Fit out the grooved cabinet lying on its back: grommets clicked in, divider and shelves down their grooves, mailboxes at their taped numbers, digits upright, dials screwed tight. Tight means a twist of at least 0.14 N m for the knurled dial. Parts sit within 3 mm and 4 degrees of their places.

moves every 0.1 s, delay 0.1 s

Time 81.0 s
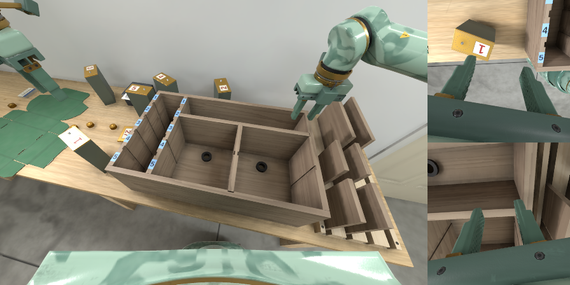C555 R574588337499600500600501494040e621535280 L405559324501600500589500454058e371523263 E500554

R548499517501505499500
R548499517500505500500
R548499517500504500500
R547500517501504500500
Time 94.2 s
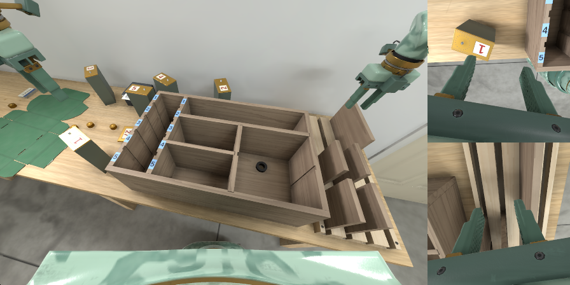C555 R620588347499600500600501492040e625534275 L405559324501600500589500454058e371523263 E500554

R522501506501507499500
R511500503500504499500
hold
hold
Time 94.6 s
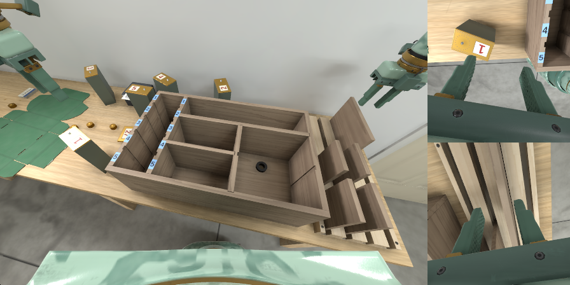C555 R631588350500600500598500480040e623535278 L405559324501600500589500454058e371523263 E500554

hold
hold
R503504495500499500500
R506510490
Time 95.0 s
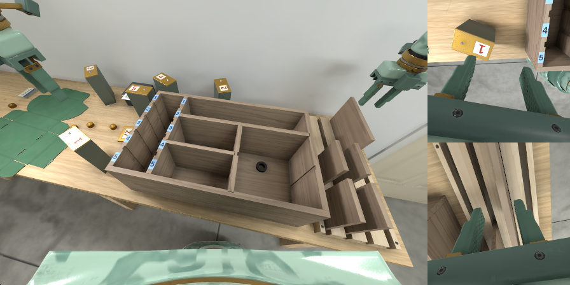C555 R632588350500600500598500480040e623535277 L405559324501600500589500454058e371523263 E500554

R505514491
R501516497
R499517500
R499517500
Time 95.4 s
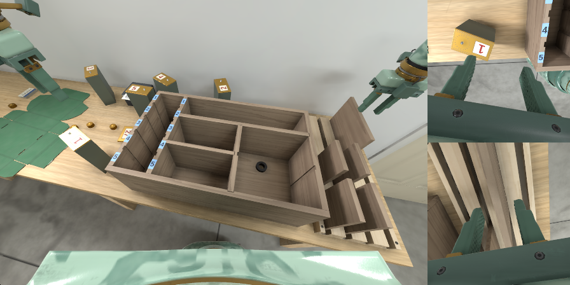C555 R633595347500600500598500481040e625538276 L405559324501600500589500454058e371523263 E500554

R501517499
R501515499
R500509500
hold
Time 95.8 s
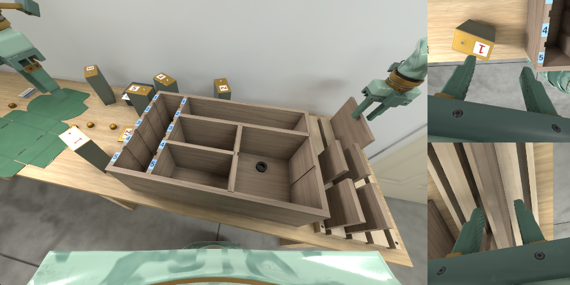C555 R633601347500600500598500481040e625540276 L405559324501600500589500454058e371523263 E500554

hold
hold
R500499499501500500460
hold
hold
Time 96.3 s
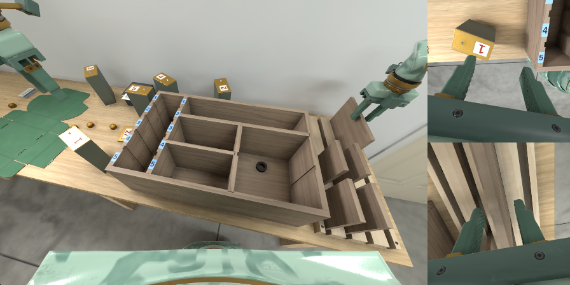C555 R633602347500600500598500481038e625541275 L405559324501600500589500454058e371523263 E500554

hold
hold
hold
R500493500
R500482500
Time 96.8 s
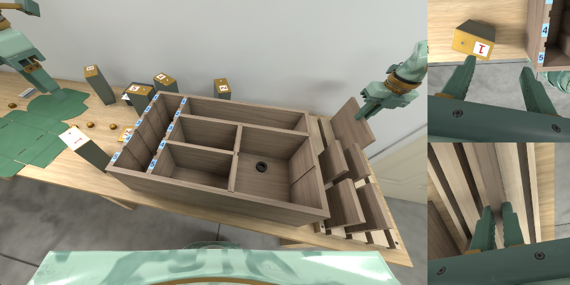C555 R633602347500600500598500481012e625541275 L405559324501600500589500454058e371523263 E500554

R500471500
R499465499
R499461498
R498454499
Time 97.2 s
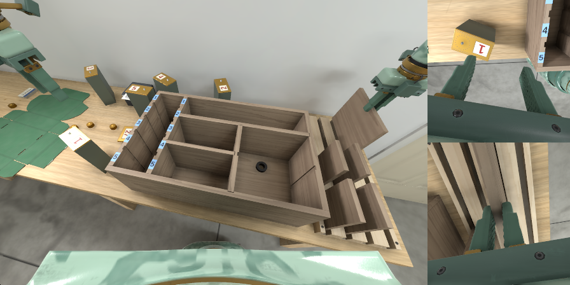C555 R633590347500600500598500481012e625536275 L405559324501600500589500454058e371523263 E500554

R495449497
R488448494500499500500
R481452490500498500500
R474461487500495500500
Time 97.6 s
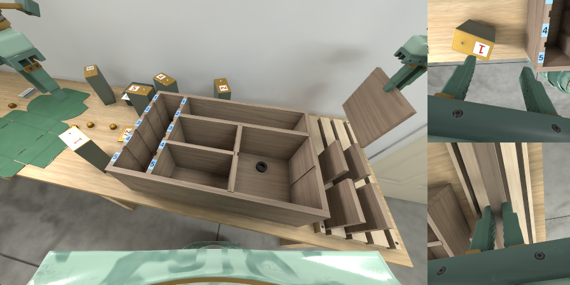C555 R629569345500600500598500481012e625527274 L405559324501600500589500454058e371523263 E500554

R470472485500488500500
R470481484500479500500
R467488483500474500500
R461493480500472500500
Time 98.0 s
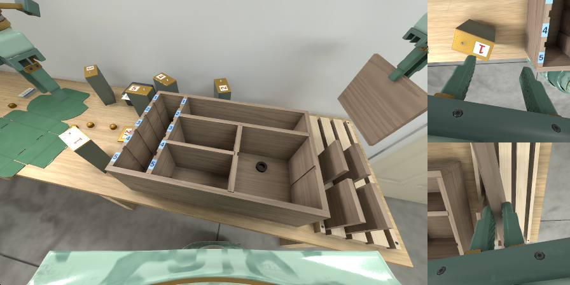C555 R617558339501600500600499504012e626522270 L405559324501600500589500454058e371523263 E500554

R456496477500473501500
R453497476500475501500
R451498475500475500500
R451499476499475500500
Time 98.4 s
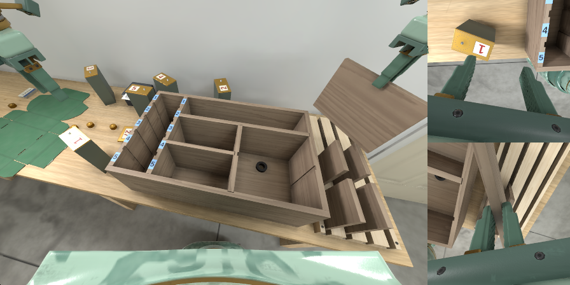C555 R596557329500600501589499545012e628521267 L405559324501600500589500454058e371523263 E500554

R451500476499475500500
R451500476500475500500
R452499475500475501500
R451500475499475501500
